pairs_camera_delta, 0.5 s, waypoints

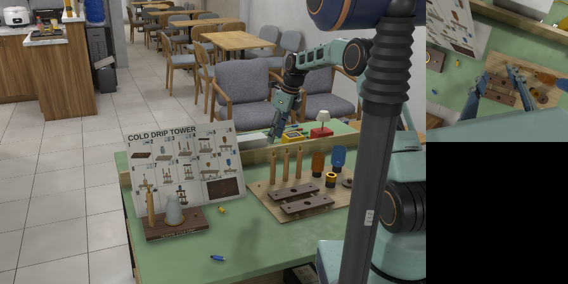R 230 -26 1409, -18 82 54, 60 -34 72, 52. Base. Camera 805, -2 -91 -41

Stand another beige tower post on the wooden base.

position x=+128 y=+2 z=+78 rotation rx=+0.0 ry=-8.0 rz=-3.9 | base forward=+0 left=+0 turn_left=+0.0
